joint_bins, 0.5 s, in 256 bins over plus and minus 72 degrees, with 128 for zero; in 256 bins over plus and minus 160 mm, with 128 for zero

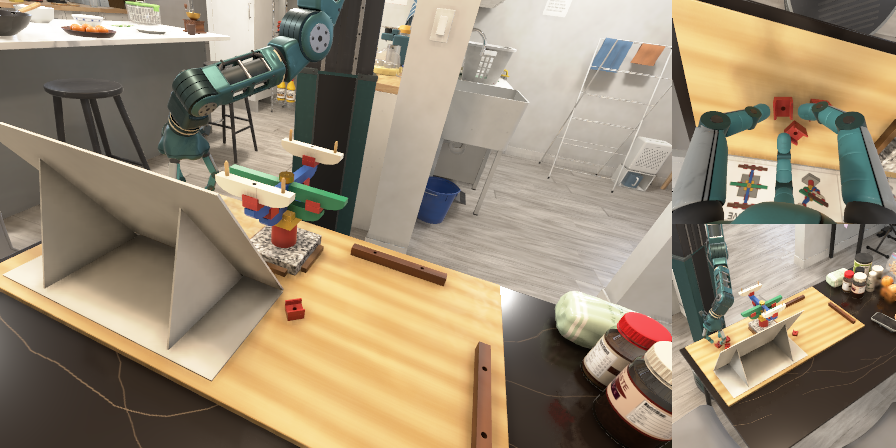R joints 52 16 59 -42 -73 -86, 259 -339 60, 0 0 -100, 69 72 0, 39, tips 0 -28 152, 24 14 152, -24 14 152. Torso joints 831. Base. Camera 955 -104 444, -83 13 -54, 8 99 12

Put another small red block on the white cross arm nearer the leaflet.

128 134 107 124 139 139 68 128 128 128 128 128 128 128 128 128 128 128 128 128
